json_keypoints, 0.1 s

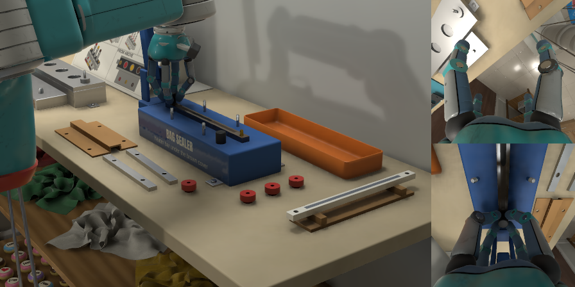R 507 25 86, -1 1 -100, -64 77 1, 15, tips 0 -14 124, 14 0 124, 0 14 124, -14 0 124. L 339 337 191, 0 0 -100, 0 -100 0, 126, tips 0 73 123, 73 0 123, 0 -73 123, -73 0 123. Camera -275 -1090 495, 58 73 -35, 78 -63 -2
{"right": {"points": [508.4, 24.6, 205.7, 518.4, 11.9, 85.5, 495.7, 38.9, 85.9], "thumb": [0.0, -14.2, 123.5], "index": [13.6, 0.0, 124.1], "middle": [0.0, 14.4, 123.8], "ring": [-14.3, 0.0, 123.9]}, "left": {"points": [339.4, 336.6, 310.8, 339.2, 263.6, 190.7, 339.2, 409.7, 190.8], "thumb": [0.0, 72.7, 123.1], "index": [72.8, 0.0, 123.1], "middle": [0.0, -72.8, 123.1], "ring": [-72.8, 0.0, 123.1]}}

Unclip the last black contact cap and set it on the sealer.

{"right": {"points": [508.3, 24.6, 206.0, 513.5, 17.7, 85.8, 500.5, 33.2, 86.1], "thumb": [0.0, 14.2, 104.0], "index": [-21.0, 0.0, 94.0], "middle": [0.0, -20.9, 94.3], "ring": [21.0, 0.0, 93.8]}, "left": {"points": [339.5, 336.4, 310.8, 339.3, 263.5, 190.7, 339.3, 409.6, 190.8]}}
